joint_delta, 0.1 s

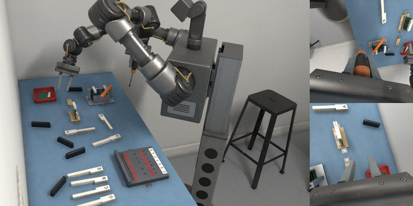R joints 104 0 -123 59 -32 37 -135, 663 56 110, 4 52 -85, 80 50 34, 35. L joints 132 6 -81 134 -66 20 151, 317 -13 268, 21 -23 -95, 96 22 16, 29. Torso joints 690. Base. Camera -78 1337 892, 17 -85 -50, -96 -25 9

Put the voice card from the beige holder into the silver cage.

R513415473437442621534500 L500500500500500500500471 B500500500
